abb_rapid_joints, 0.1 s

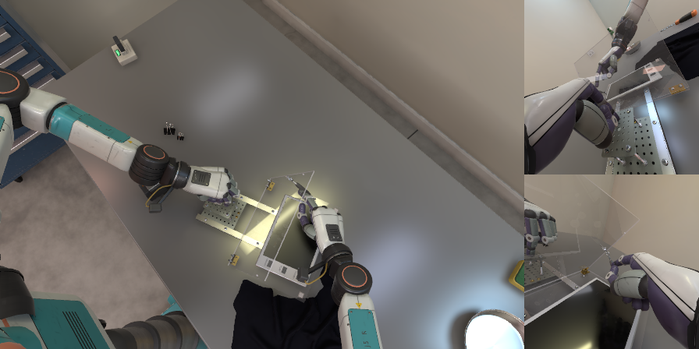R joints 75 45 -107 89 -8 16 108, 523 -48 56, -9 57 -82, 70 62 35, 0, tips 33 78 94, 30 110 116, 5 29 74, -8 26 68, -19 29 65. L joints 66 66 -100 126 19 -20 55, 409 100 70, 17 -30 -94, -66 67 -33, 0, tips 21 -44 80, 20 -40 115, 6 -36 87, -9 -31 78, -20 -32 71. Torso joints 494. Camera 362 -181 886, 18 32 -93, 76 -64 -8
T_ROB_R: MoveAbsJ [74.5,45.0,-107.1,88.9,-8.3,16.2,107.8], vmax, fine, tool0;
T_ROB_R: g_MoveTo 0.0;
T_ROB_R: Set_thumb [32.7,78.2,94.1];
T_ROB_R: Set_index [29.7,110.0,115.6];
T_ROB_R: Set_middle [5.4,28.9,74.1];
T_ROB_R: Set_ring [-8.4,25.7,68.5];
T_ROB_R: Set_little [-19.4,28.5,64.7];
T_ROB_L: MoveAbsJ [66.1,65.7,-100.1,125.8,18.6,-19.6,55.2], vmax, fine, tool0;
T_ROB_L: g_MoveTo 0.0;
T_ROB_L: Set_thumb [21.5,-44.3,80.2];
T_ROB_L: Set_index [19.5,-40.4,114.7];
T_ROB_L: Set_middle [6.0,-36.3,86.9];
T_ROB_L: Set_ring [-8.9,-31.3,78.3];
T_ROB_L: Set_little [-19.6,-32.3,70.9];
Set_torso [494.4];

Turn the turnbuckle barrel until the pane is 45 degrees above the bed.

T_ROB_R: MoveAbsJ [75.5,40.6,-107.4,82.8,-7.7,18.7,109.0], vmax, fine, tool0;
T_ROB_R: Set_thumb [33.3,77.9,94.4];
T_ROB_R: Set_index [29.1,110.2,116.1];
T_ROB_R: Set_middle [5.3,29.2,73.8];
T_ROB_R: Set_ring [-8.7,25.7,68.7];
T_ROB_R: Set_little [-18.5,28.7,64.4];
T_ROB_L: MoveAbsJ [64.8,65.3,-99.8,125.0,17.5,-19.6,55.6], vmax, fine, tool0;
T_ROB_L: Set_thumb [21.3,-44.8,79.9];
T_ROB_L: Set_index [17.6,-44.6,116.7];
T_ROB_L: Set_middle [6.6,-36.6,87.1];
T_ROB_L: Set_ring [-9.0,-31.1,77.9];
T_ROB_L: Set_little [-19.4,-32.3,71.7];
